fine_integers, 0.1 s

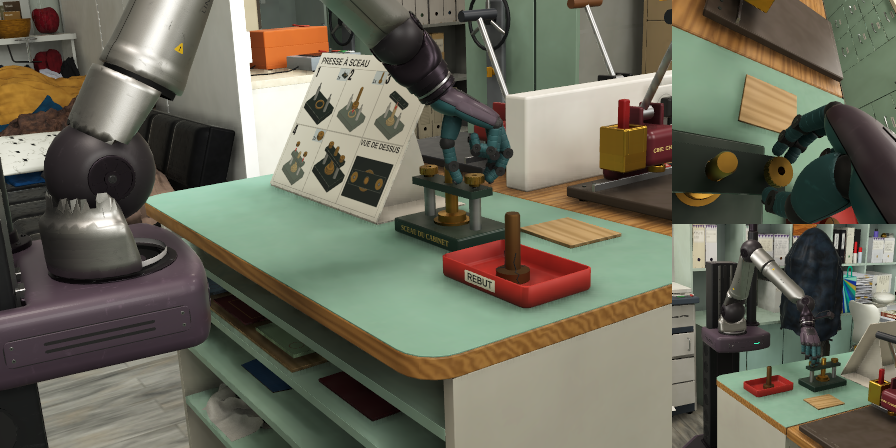R 611 120 112, -2 -1 -100, 95 -30 -2, 32, tips 15 23 125, 23 70 125, 6 70 125, -10 40 64, -22 39 57. Camera -53 -908 382, 38 89 -27, 91 -41 -7
61090,12006,11151,-25284,-18537,302,3169,1519,2334,12453,2347,6999,12547,649,7008,12539,-964,4031,6351,-2159,3911,5717

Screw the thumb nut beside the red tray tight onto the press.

61105,11988,11169,-19535,-24558,151,3143,1507,2337,12455,2380,6991,12568,602,7049,12543,-964,4031,6551,-2160,3907,5887
